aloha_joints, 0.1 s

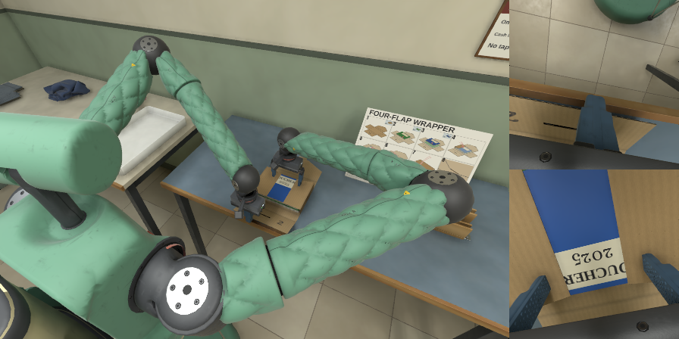R joints 104 48 -113 116 -88 74 -110, 688 -201 42, 1 0 -100, 6 100 0, 108. L joints 116 4 -115 127 99 -57 112, 433 -155 54, -1 0 -100, 5 100 0, 0. Torso joints 564. Base. Camera -29 -444 830, 63 35 -70, 45 -89 -4
[2.020, 0.068, -2.016, 2.212, 1.727, -0.991, 1.949, 0.00, 1.808, 0.840, -1.979, 2.030, -1.543, 1.292, -1.926, 0.98, 0.564, 0.000, 0.000, 0.000]

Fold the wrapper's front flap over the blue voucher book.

[2.073, 0.069, -2.011, 2.214, 1.676, -1.005, 1.980, 0.00, 1.802, 0.839, -1.982, 2.029, -1.544, 1.288, -1.929, 0.99, 0.564, 0.000, 0.000, 0.001]
